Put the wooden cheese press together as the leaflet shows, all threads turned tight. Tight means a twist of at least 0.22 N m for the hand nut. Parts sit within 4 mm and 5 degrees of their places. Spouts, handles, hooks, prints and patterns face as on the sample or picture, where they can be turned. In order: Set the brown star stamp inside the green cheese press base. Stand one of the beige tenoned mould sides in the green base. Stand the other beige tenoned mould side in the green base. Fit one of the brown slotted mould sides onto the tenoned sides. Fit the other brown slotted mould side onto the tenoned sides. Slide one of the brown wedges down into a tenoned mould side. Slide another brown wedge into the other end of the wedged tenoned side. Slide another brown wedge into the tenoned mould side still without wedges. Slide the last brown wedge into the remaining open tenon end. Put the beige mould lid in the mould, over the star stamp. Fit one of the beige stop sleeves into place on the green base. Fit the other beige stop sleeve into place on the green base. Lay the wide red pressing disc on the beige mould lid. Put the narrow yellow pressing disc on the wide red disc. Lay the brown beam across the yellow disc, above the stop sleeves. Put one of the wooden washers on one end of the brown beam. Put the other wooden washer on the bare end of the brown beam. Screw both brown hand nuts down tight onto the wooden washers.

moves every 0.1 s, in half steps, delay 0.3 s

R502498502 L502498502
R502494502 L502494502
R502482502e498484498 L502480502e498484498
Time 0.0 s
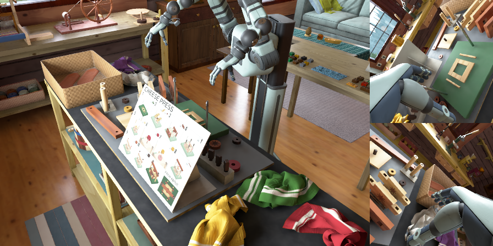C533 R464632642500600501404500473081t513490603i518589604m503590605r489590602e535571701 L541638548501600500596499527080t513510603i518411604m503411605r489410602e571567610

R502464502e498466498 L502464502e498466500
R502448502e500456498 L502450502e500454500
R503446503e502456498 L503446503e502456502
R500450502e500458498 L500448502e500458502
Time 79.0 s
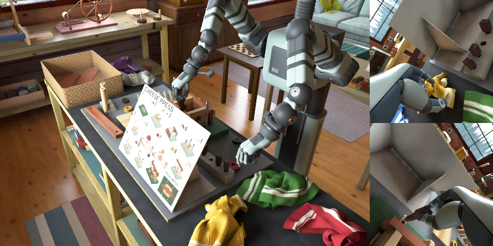C533 R497652529500600500414500448001t514530604i515551605m505537552r492536547e539558593 L552662442500600500595500530023t513486604i513436605m505463562r492466556e594570494

R510516508499504504500
R505516503
R502518502
R500518502
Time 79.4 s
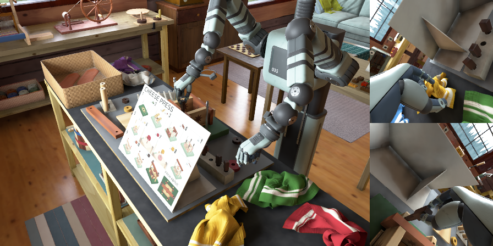C533 R499655531496600499413496452001t514530604i515551605m505537552r492536547e539559591 L552662442500600500595500530023t513486604i513436605m505463562r492466556e594570494

R502518502
hold
hold
R500504502
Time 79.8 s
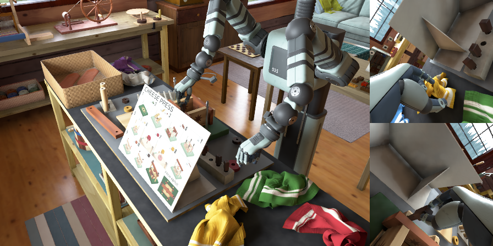C533 R499658531495600498413495452001t514531604i515551605m505537552r492536547e538560590 L552662442500600500595500530023t513486604i513436605m505463562r492466556e594570494

L502498502
Rt503511497i501489496
Rt501504499i500496499
R502502502500498500500t499500500i500501500
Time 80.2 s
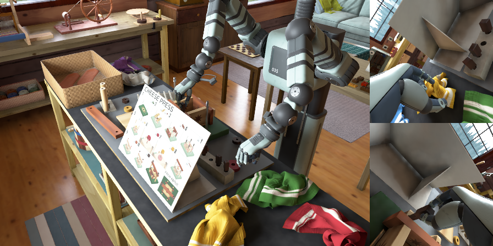C533 R499659531496600499413496452001t514531604i515551605m505537552r492536547e538561589 L552662442500600500595500530023t513486604i513436605m505463562r492466556e594570494

Rt499500500
R502500502500500500500t499499500i500501500
hold
R502496502t500497500i500502500
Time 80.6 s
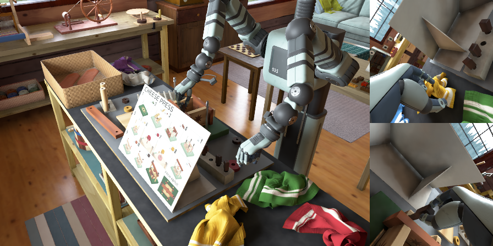C533 R499659531496600499413495451003t514529604i514553606m505537552r492536547e538561589 L552662442500600500595500530023t513486604i513436605m505463562r492466556e594570494

R502482502
R502466502
R502458502t500498500m500499503r500499503
R502460502t499498500i499499500m500500505r500499504
R502474502m500500506r500499504
